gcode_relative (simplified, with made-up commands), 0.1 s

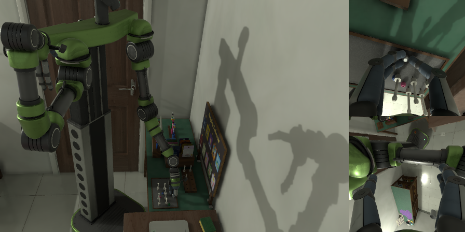R 188 -405 1703, -23 36 -90, 56 -71 -43, 126, tips 0 -75 146, 12 74 147, -12 74 147. L 458 126 741, 0 0 -100, 78 -63 0, 8, tips 0 12 145, 12 -11 146, -12 -14 147. Base. Camera 1021 -940 2165, -42 71 -56, 83 55 9

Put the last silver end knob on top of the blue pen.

T2 G91 G1 X-0.5 Y0.2 Z-0.4 A0.0 B0.0 C0.0 S0.0
T2 M100 (thumb) 0.0 -1.2 0.0
T2 M100 (index) 0.0 1.1 0.0
T2 M100 (middle) 0.0 1.0 0.2
